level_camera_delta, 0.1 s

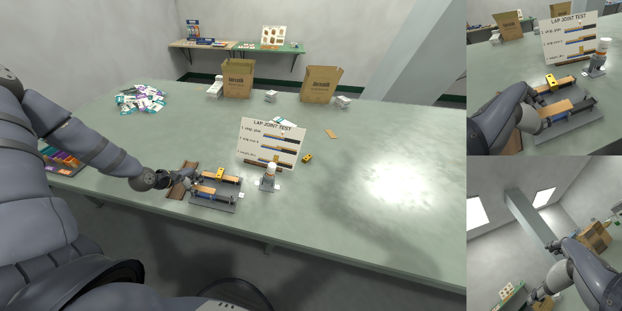R 411 -107 303, -3 2 100, 93 -37 4, 96, tips 15 -12 123, 21 106 124, 4 106 125, -13 107 122, -28 104 102. L -135 534 348, 46 88 -11, -24 1 -97, 10, tips 15 -30 124, 15 -65 125, 7 -45 63, -10 -42 56, -22 -41 51. Base. Head 17 45. Camera 609, 0 71 71, 100 0 0

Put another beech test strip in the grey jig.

R499500500 L501513499500499494490t501487496i502514496m500500500r499500501l500500500 B500500500 E500500
